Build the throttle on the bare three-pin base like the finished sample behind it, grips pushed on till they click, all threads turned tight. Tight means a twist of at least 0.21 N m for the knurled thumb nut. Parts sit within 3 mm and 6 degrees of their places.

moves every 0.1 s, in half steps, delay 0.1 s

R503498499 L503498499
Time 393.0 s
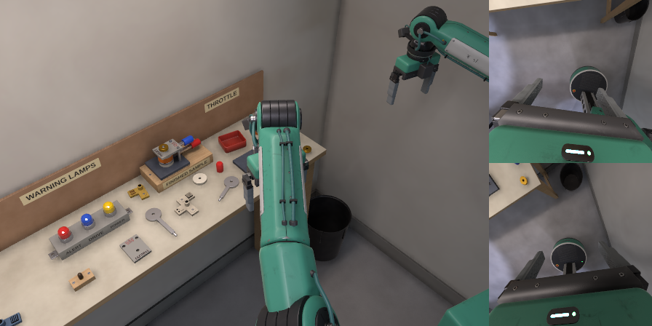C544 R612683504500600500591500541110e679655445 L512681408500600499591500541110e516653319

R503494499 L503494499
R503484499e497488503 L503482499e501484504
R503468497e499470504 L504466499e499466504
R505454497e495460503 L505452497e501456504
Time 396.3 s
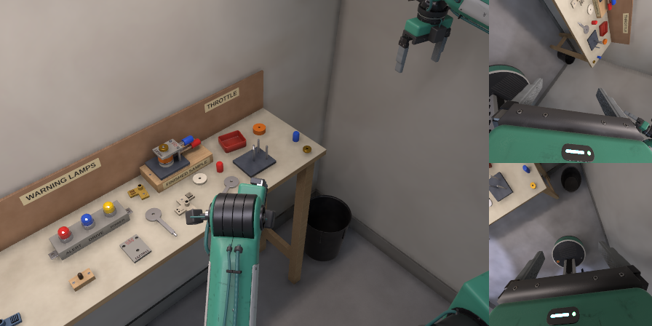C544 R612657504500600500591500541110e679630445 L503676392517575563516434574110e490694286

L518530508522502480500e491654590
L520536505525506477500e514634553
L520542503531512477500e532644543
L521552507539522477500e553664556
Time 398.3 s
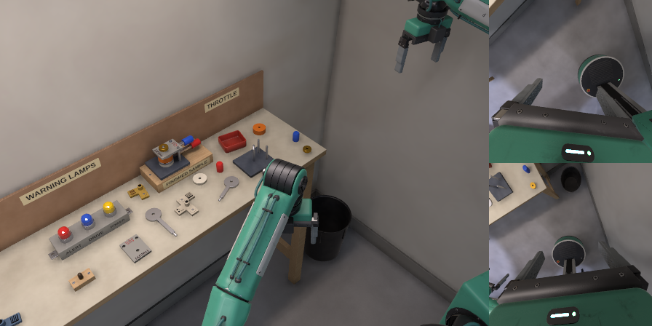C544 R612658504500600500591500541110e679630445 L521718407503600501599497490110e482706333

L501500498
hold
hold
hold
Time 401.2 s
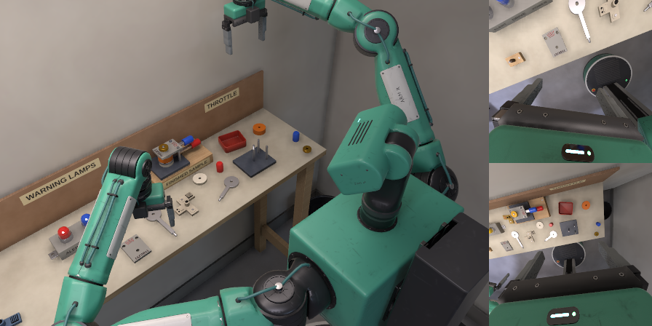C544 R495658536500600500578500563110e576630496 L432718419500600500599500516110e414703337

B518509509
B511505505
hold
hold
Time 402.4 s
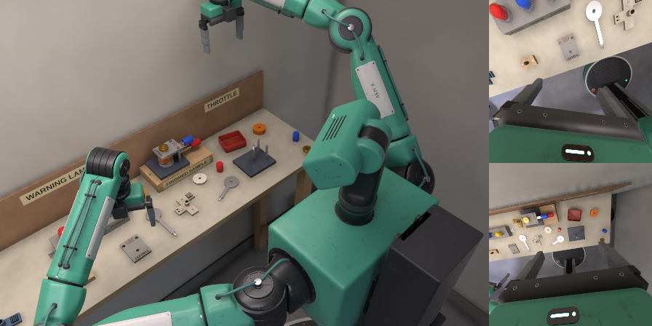C544 R482657537500600500576500565110e564630500 L423718419500600500598500518110e406703337

R484568473500500500464e509516522
R479592463e507522528
R476606454e503530535
R474612453e493530527
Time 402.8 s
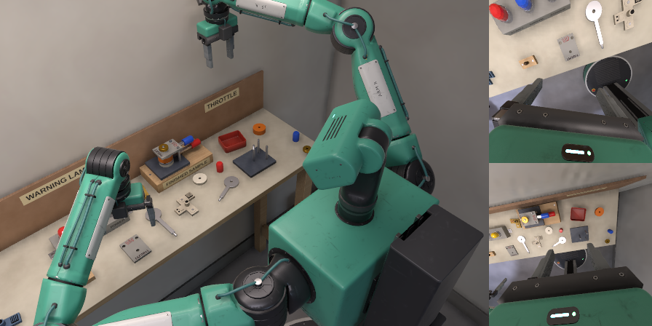C544 R479671532500600500576500565066e566633504 L423718419500600500598500518110e406703337

R472612452e483526518
R472614451e475526513
R472612452e469528511
R472614452e461532510
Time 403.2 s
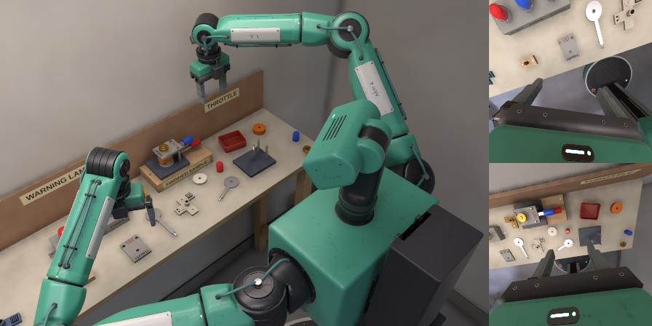C544 R472696521500600500576500565066e564638509 L423718419500600500598500518110e406703337

R472614452e456534506
R472614452499498502500e453538503
R474612453e449542502
R475612456e445546500
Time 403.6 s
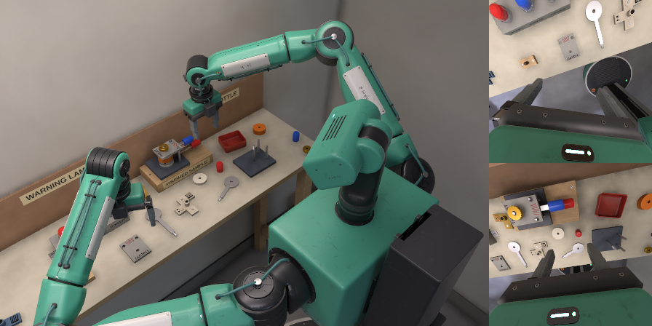C544 R465721511500600500576500565066e556645510 L423718419500600500598500518110e406703337

R477608463e446548499
R481598468
R491564482
R500532494e486528510
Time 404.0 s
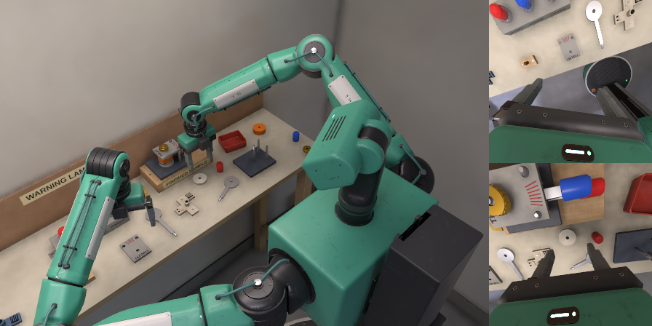C544 R459745503500600500575500566066e545654510 L423718419500600500598500518110e406703337

R504510499e495518509
Re496510505
hold
hold
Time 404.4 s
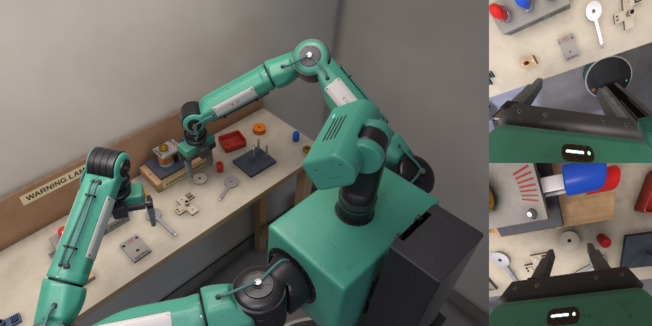C544 R459750502500600500575500566066e544657511 L423718419500600500598500518110e406703337

hold
hold
R504496499
hold
R504496499
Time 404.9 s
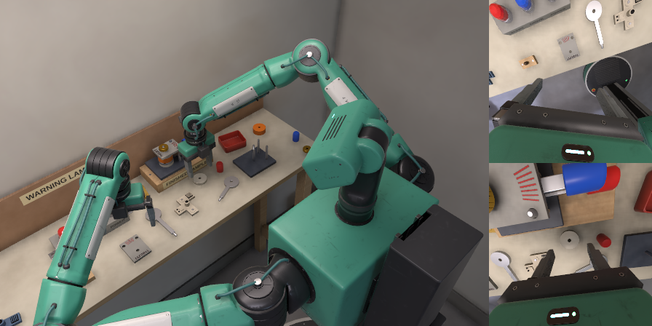C544 R459750502500600500575500566066e544657511 L423718419500600500598500518110e406703337

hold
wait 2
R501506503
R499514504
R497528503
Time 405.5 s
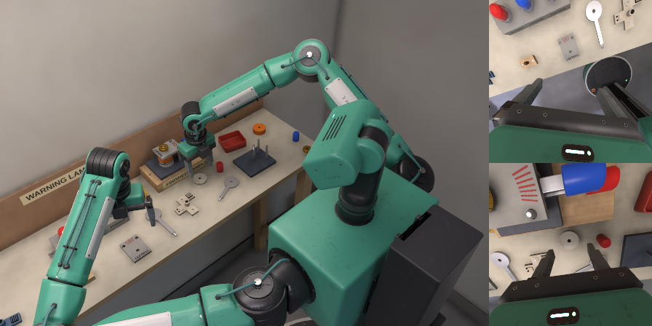C544 R459750502500600500575500566066e544657511 L423718419500600500598500518110e406703337

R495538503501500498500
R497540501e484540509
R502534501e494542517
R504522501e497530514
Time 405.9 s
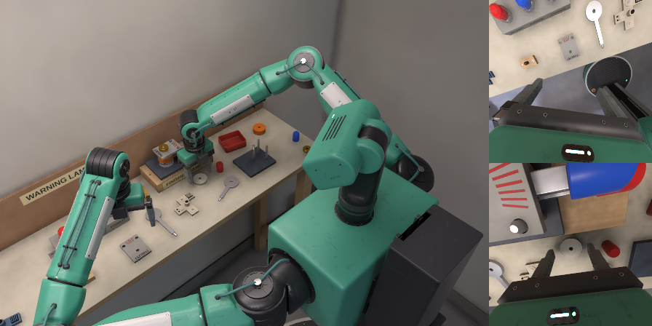C544 R458759503501600500575499566066e541663512 L423718419500600500598500518110e406703337

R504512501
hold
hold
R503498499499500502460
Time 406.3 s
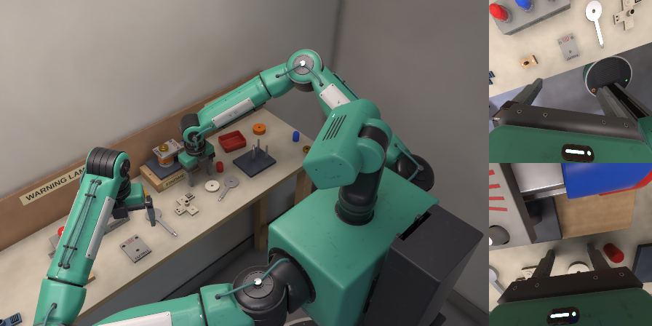C544 R458761503501600500575499566066e541666514 L423718419500600500598500518110e406703337

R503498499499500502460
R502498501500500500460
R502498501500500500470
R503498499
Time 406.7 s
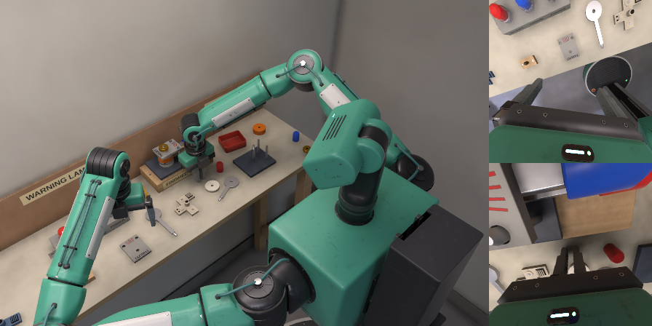C544 R458761503500600500575500566001e541666514 L423718419500600500598500518110e406703337

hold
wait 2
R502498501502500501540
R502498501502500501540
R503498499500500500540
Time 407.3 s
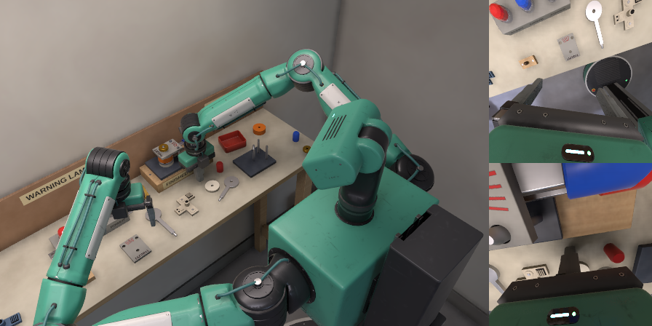C544 R458761503500600500575500566000e541666514 L423718419500600500598500518110e406703337

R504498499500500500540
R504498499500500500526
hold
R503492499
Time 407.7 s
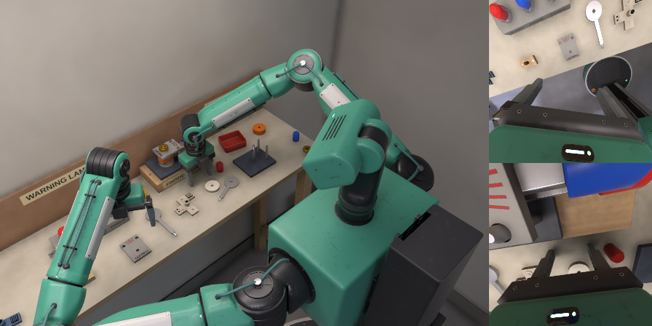C544 R458761503500600501575499566066e541666514 L423718419500600500598500518110e406703337

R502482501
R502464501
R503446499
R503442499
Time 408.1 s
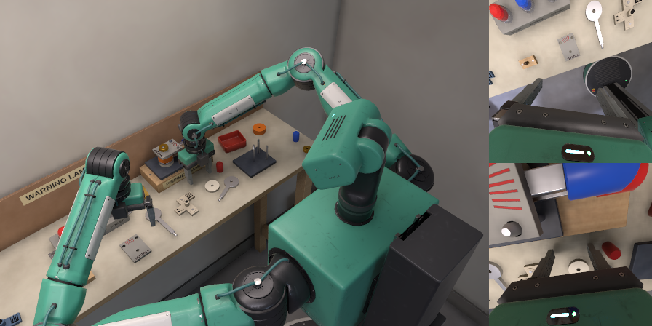C544 R458757503500600500576500566066e542664514 L423718419500600500598500518110e406703337

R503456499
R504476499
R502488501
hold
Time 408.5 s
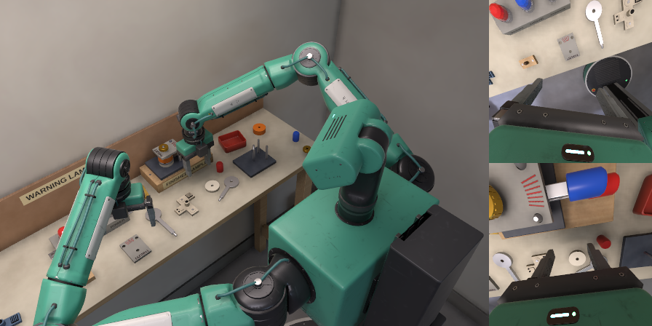C544 R458748503500600500575500566066e544660513 L423718419500600500598500518110e406703337

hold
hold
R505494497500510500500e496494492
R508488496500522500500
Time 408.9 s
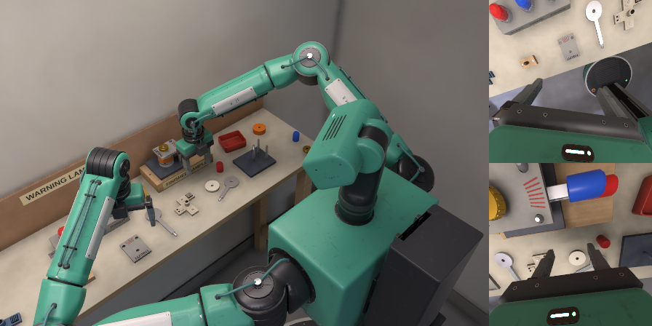C544 R458748503500600500576500565066e544660513 L423718419500600500598500518110e406703337

R511476493500542500500
R516468491500562500500
R518462489500580500500e508456475
R519460487500592500500e511462480
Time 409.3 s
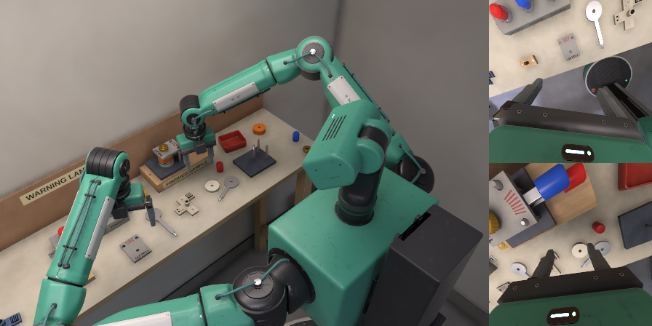C544 R460743501501600500594499533066e546655511 L423718419500600500598500518110e406703337

R517460487500596500500e513472487
R516466489500598500500e513474487
R516472489500598500500e511480491
R516476489502600501500e511488498
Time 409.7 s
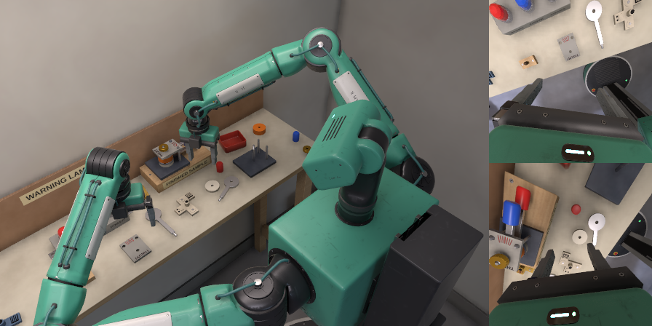C544 R463735499500600500593500462066e549647507 L423718419500600500598500518110e406703337

R516482491500600500500e508488496
R516488491500596500500e506488496
R519504487500586500500e505494497
R522524486502572501500e502508507
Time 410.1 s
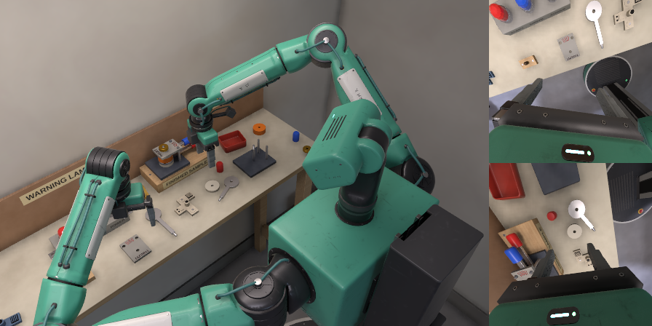C544 R466732496500600500544500410066e552643506 L423718419500600500598500518110e406703337

R518554489500544500500e494528519
R511572493e480538521
R506564496e478534514
R503540497
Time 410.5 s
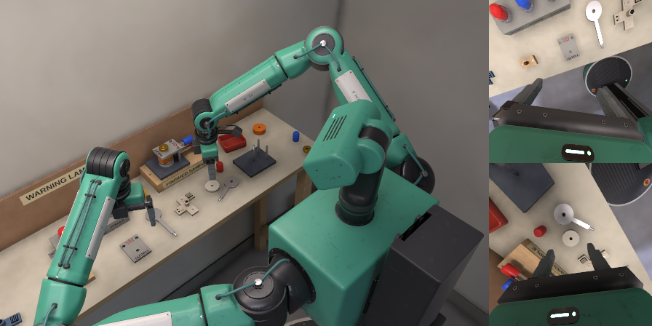C544 R468745494500600499519499402066e551647508 L423718419500600500598500518110e406703337

R503516499
hold
hold
hold
R503506499
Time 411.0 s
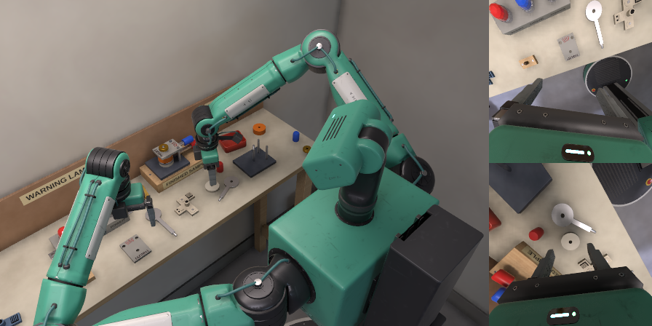C544 R468748494500600499519499402066e549649509 L423718419500600500598500518110e406703337

R503516499502500501500
R503532499e490526511
R502542501e490544524
R502544501
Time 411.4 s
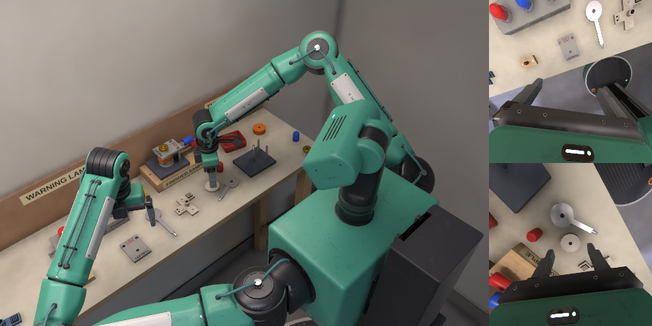C544 R468752494500600500519500402066e548651510 L423718419500600500598500518110e406703337

R502538501
R503526499
R503512499
R504504499
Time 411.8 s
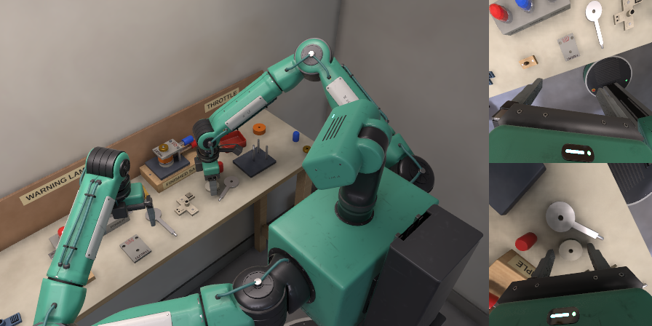C544 R468761494500600500519500402066e546657513 L423718419500600500598500518110e406703337

hold
hold
R502498501499500502460
R502498501499500502460
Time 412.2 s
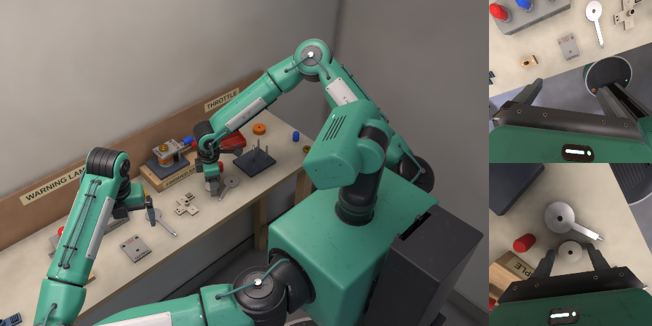C544 R468761494500600500519500402066e546658513 L423718419500600500598500518110e406703337

R503498499500500500460
R503498499500500500490
R503498499500500500490
R503498499500500500490
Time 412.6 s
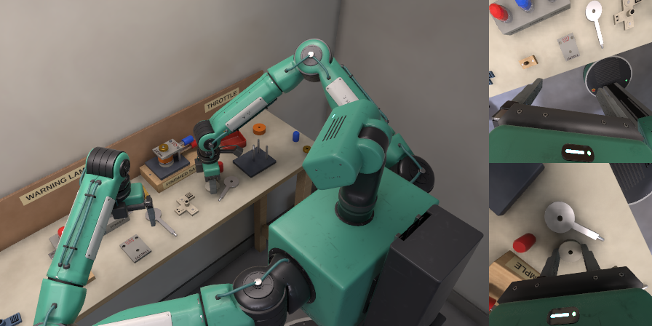C544 R468761494500600500519500402044e546658513 L423718419500600500598500518110e406703337

R503498499500500500490
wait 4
R502484501 L504506514500498500460e496494511
R502466501500502500500e502498501 L504516533500496500460e495486521
R502442501500510500500e515474492 L507528561500492500468e492476542
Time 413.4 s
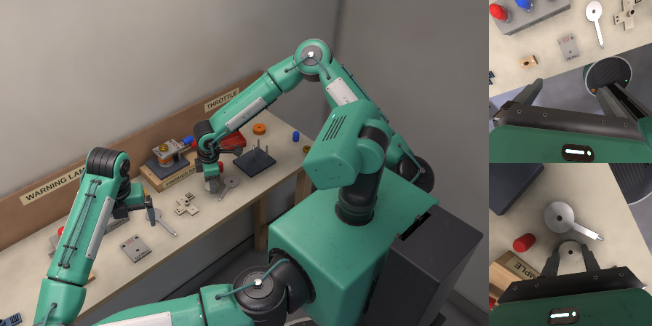C544 R468760494500600500519500402044e546657513 L423719420500600500598500519100e406703338

R504424499500524500500 L509540587500490500500e491472564
R508424503502554501500 L507550604500488500500e490488585
R514438509500582500500 L507556610502488501500e494506599
R529448520500596500500e536472500 L508562613502488501500
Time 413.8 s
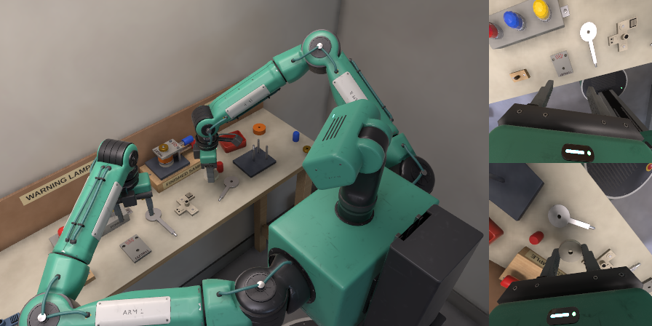C544 R469746494500600500498500400044e550648509 L423727437500600499597500526068e404698350

R545452534500598500500e555488525 L509562611500488500500
R565452551499598502500e576496543 L509562598500486500500
R582454564500598500500e592500546 L508562577502486501500
R587456567500596500500e598508546 L505546542
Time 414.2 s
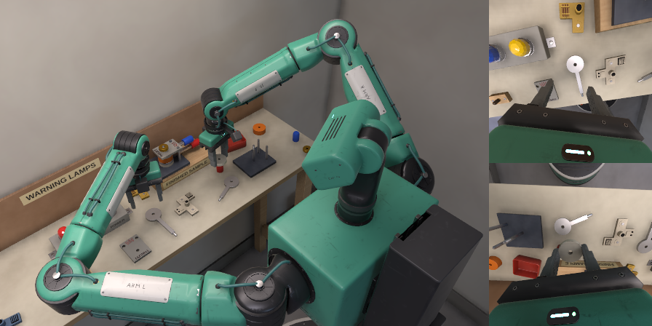C544 R477736502500600500432500427044e563643513 L424741460500600499594500535068e404702371

R584464564500596500500e597522545 L502526511
R574478557501596498500e580526538 L503510499
R562492548501594498500e562528529
R549518538501576498500e544530525 L500498500500498500500
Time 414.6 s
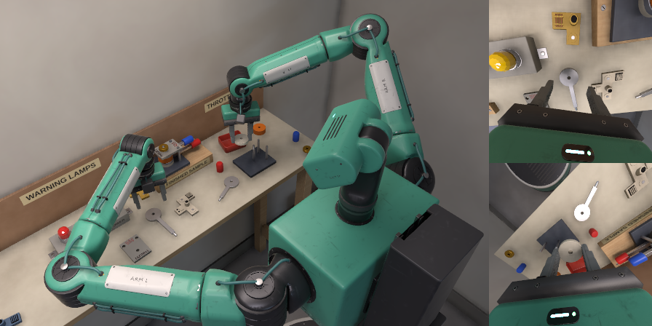C544 R495728516499600500400499490044e584646522 L425748465500600500592500538068e405705375

R537536529500554500500e529538527
R522540516500528500500e511534523
R509532505
R503516499
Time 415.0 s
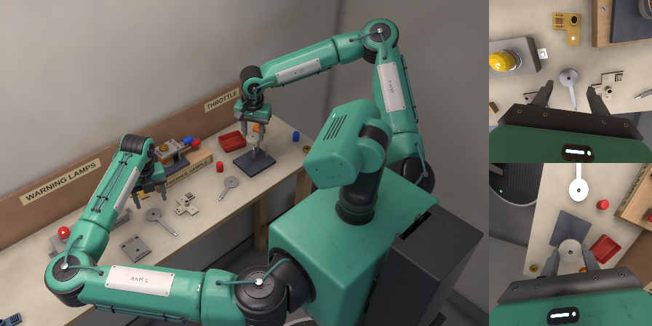C544 R503735522500600500405500532044e592653527 L425748466500600500592500539068e405705375

hold
R501498498 L503498497
hold
hold
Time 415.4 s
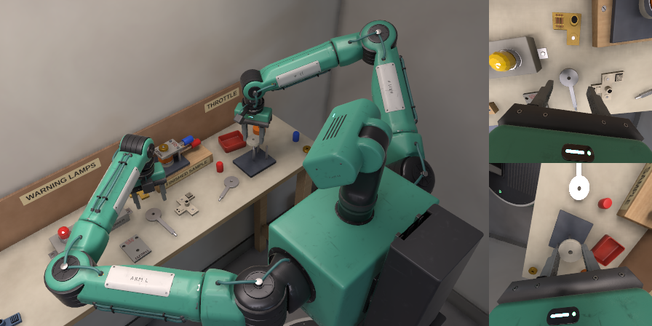C544 R503737522500600500405500532044e592654528 L425748465500600500592500539068e405705375

hold
R501498498 L499498497
R501498496
hold
R501498498 L501498498
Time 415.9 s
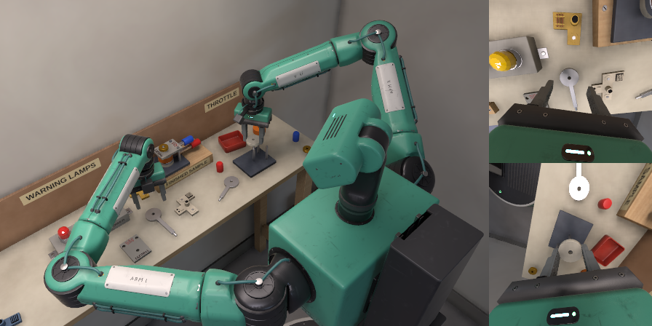C544 R503737522500600500405500532044e591654527 L424748465500600500592500539068e405705375

hold
hold
R501502496497502497500
R502504494494502494500
R504506495495500496500
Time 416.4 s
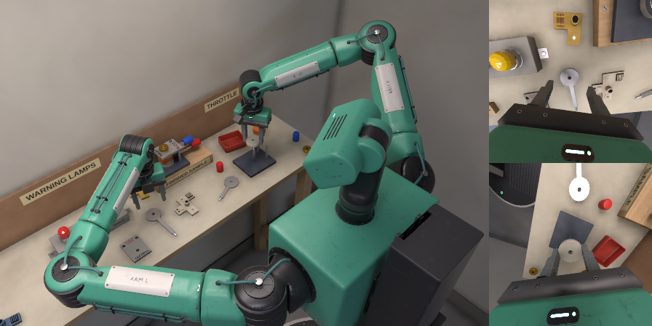C544 R503737522501600498405502533044e591654528 L424748465500600500592500539068e405705375

R503506497
hold
R503500499
hold
hold
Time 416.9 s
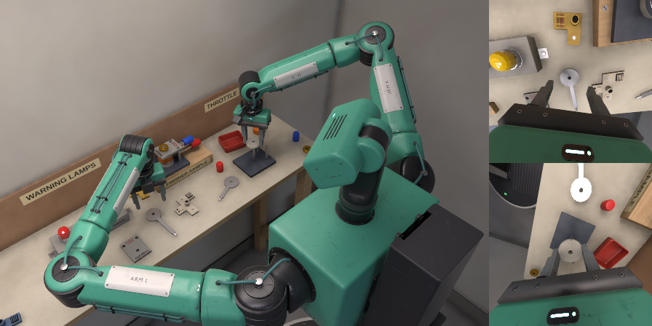C544 R503739521502600497405503532044e590655528 L424748465500600500592500539068e405705375

hold
R501500498
R501502498
R503504499
R503506499
R503508499
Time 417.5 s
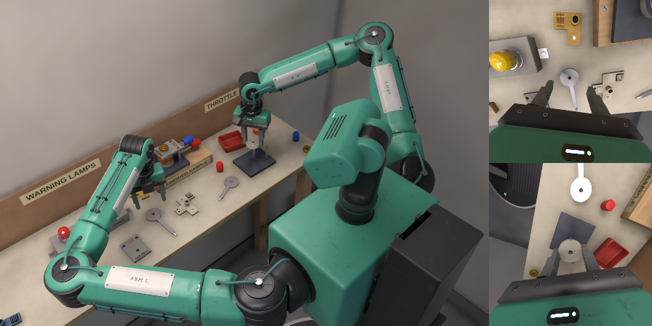C544 R503739521502600497405503532044e590655528 L424748465500600500592500539068e405705375

R500510500
R500512500
R500510500500500500500
R500510500
